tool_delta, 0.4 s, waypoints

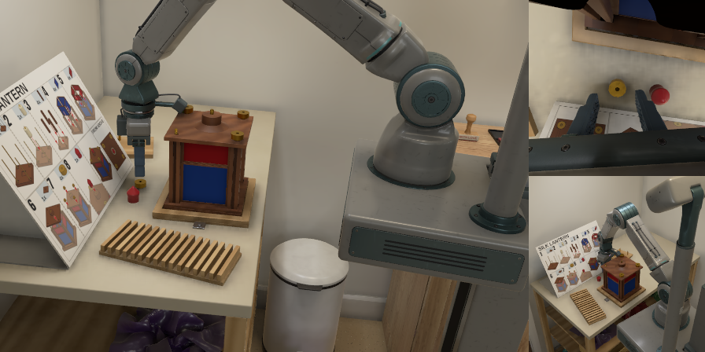R -228 565 1155, 0 100 1, 18 1 -98, 45. Base. Camera 619, 4 44 90, 100 -8 0

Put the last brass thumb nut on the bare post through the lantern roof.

R499502539500500501500 B500500500
